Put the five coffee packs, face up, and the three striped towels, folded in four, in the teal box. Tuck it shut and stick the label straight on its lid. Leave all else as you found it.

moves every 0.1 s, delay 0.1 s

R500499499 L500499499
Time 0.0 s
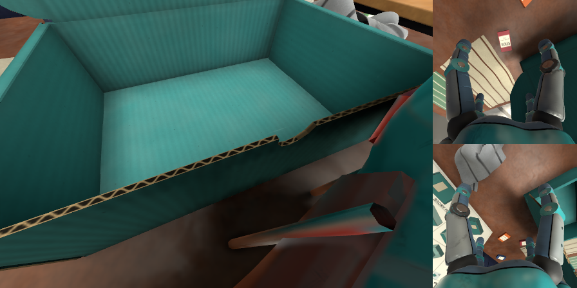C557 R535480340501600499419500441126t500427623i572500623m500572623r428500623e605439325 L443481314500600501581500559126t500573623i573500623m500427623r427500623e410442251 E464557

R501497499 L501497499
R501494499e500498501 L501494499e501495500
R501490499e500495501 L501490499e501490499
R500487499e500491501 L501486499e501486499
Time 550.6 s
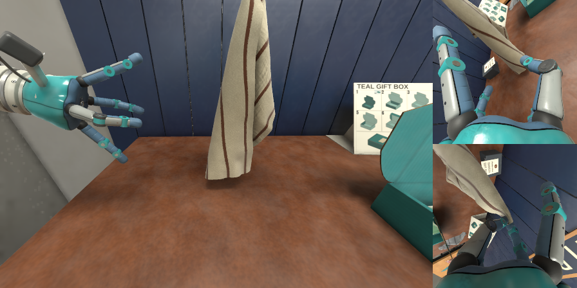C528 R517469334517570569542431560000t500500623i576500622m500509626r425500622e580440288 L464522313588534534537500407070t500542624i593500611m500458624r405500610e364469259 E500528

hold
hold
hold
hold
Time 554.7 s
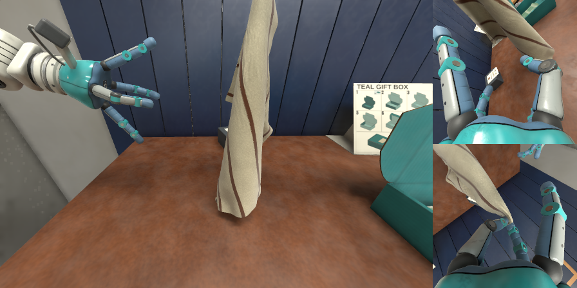C528 R520469320454570554476431569000t500501623i576500622m500509626r425500622e613451278 L468516322593531520521500402070t500542624i593500611m500458624r405500610e375458270 E500528

hold
hold
hold
Rt500516489 L500498499
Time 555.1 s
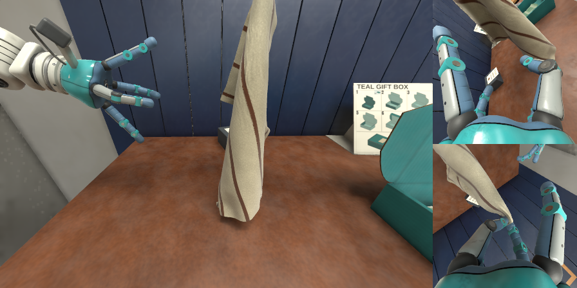C528 R520469319453570554475431568000t500501623i576500622m500509626r425500622e613452278 L469516322593531519520500402070t500542624i593500611m500458624r405500610e375458271 E500528

hold
hold
R500499498
hold
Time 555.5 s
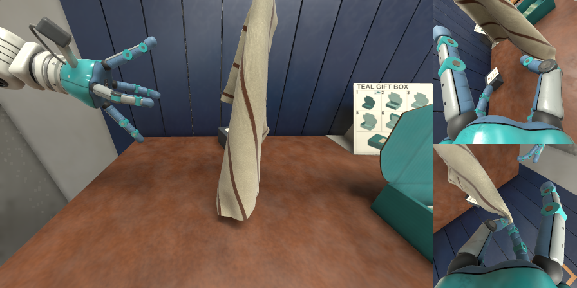C528 R520469319453570554475431568000t500501623i576500622m500509626r425500622e613452278 L469516322593531519520500402070t500542624i593500611m500458624r405500610e375458271 E500528

hold
hold
hold
hold
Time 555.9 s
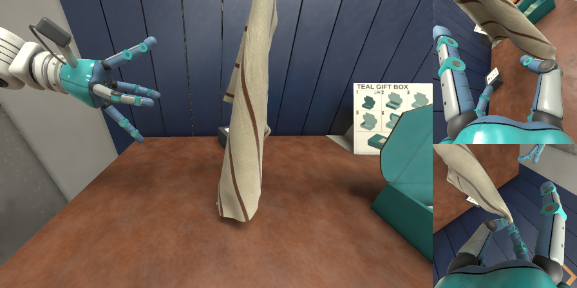C528 R520470319453570554475431568000t500501623i576500622m500509626r425500622e614452278 L469516322593531519520500402070t500542624i593500611m500458624r405500610e375458271 E500528

hold
hold
hold
hold
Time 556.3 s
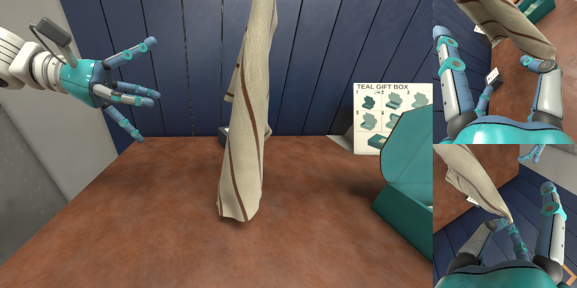C528 R520470319453570554475431568000t500501623i576500622m500509626r425500622e614452278 L469516322593531519520500402070t500542624i593500611m500458624r405500610e375458271 E500528

hold
hold
hold
hold
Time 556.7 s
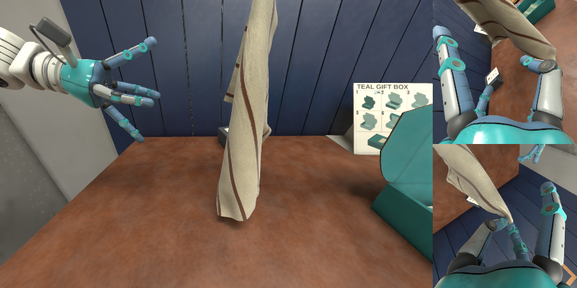C528 R520470319453570554475431568000t500501623i576500622m500509626r425500622e614452278 L469516322593531519520500402070t500542624i593500611m500458624r405500610e375458271 E500528

hold
hold
hold
hold
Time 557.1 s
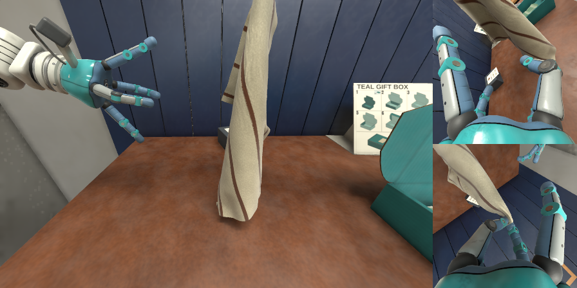C528 R520470319453570554475431568000t500501623i576500622m500509626r425500622e614452278 L469516322593531519520500402070t500542624i593500611m500458624r405500610e375458271 E500528

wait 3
L504498500500499499500t500495500m500504500
L508498501501499497500t500488500m500512500
L512499502501499495500t500495499i502500498m500507499r499500499
L514499502501499494500t500497499i503500497m500503499
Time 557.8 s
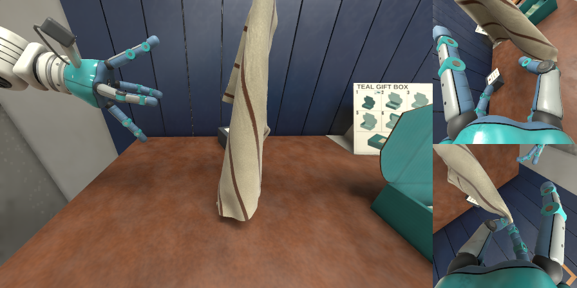C528 R520470319453570554475431568000t500501623i576500622m500509626r425500622e613452278 L471515323594528520521500402057t500534624i593500611m500464624r405500610e376461272 E500528

L517498503502499493500t500498499m500502499
L520498504502499493500t500491498i502500498m500511497r500500499
L521499504502499493500t500498500i503500497m500503500r498500498
L522499504502499494500t500497500i503500497m500505500r498500498
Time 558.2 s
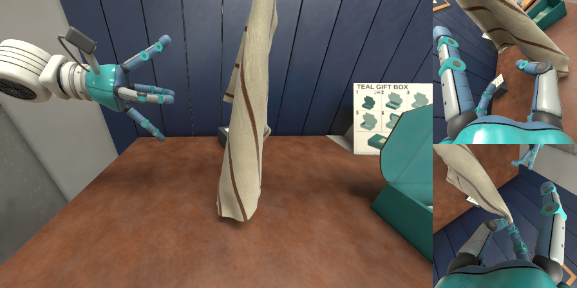C528 R520470319453570554475431568000t500501623i576500622m500509626r425500622e614452278 L479515325596517522522500402045t500529622i593500612m500471622r407500611e378471276 E500528

L521499504501499495500t500492498i501500499m500512497r499500500
L521498503501499496500t500498500i503500497m500503500r497500498
L522499503501499497500t500503501i502500498m500496501
L521499504i502500498
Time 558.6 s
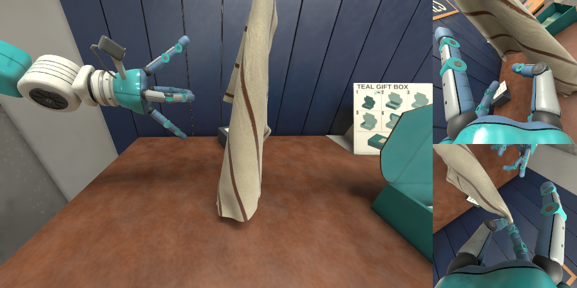C528 R520470319453570554475431568000t500501623i576500622m500509626r425500622e614452278 L489515327597510523523500403035t500525622i592500612m500477621r405500610e383479279 E500528

L521499505500500499500
L521499504m500498501r498500498
L521500504
L521501504
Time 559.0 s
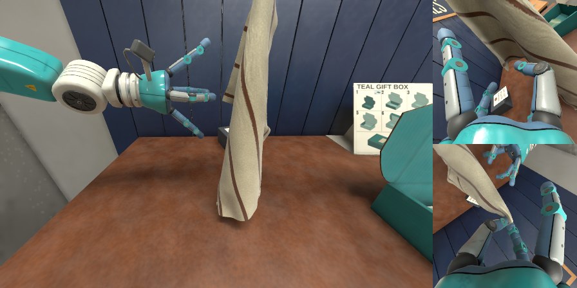C528 R520470319453570554475431568000t500501623i576500622m500509626r425500622e613452278 L498515329597509523523500403046t500530623i590500614m500471623r405500610e389483284 E500528

L519501504
L515501503
L511499501
R500498499 L508499501
